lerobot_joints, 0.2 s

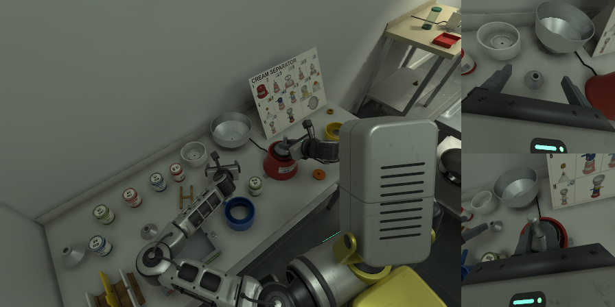R joints 69 45 -61 130 -144 87 64, 493 -127 155, 81 13 -57, 16 -99 0, 25. L joints 90 48 -96 113 -141 50 65, 562 119 96, 77 -29 -57, -35 -94 0, 100. Torso joints 296. Base. Camera 22 306 873, 58 -24 -78, -45 -89 -6
{"right_j1.pos": 68.9, "right_j2.pos": 44.5, "right_j3.pos": -61.0, "right_j4.pos": 129.9, "right_j5.pos": -144.0, "right_j6.pos": 87.5, "right_j7.pos": 63.6, "right_grip.pos": 22, "left_j1.pos": 89.6, "left_j2.pos": 48.0, "left_j3.pos": -96.1, "left_j4.pos": 113.0, "left_j5.pos": -141.0, "left_j6.pos": 50.4, "left_j7.pos": 65.1, "left_grip.pos": 91, "t1.pos": 295.7, "forward.pos": 0.0, "left.pos": 0.0, "turn_left.pos": 0.0}

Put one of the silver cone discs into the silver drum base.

{"right_j1.pos": 68.9, "right_j2.pos": 44.5, "right_j3.pos": -61.0, "right_j4.pos": 129.9, "right_j5.pos": -144.0, "right_j6.pos": 87.5, "right_j7.pos": 63.6, "right_grip.pos": 47, "left_j1.pos": 89.6, "left_j2.pos": 48.0, "left_j3.pos": -96.1, "left_j4.pos": 112.9, "left_j5.pos": -141.0, "left_j6.pos": 50.4, "left_j7.pos": 65.1, "left_grip.pos": 91, "t1.pos": 295.7, "forward.pos": 0.0, "left.pos": 0.0, "turn_left.pos": 0.0}
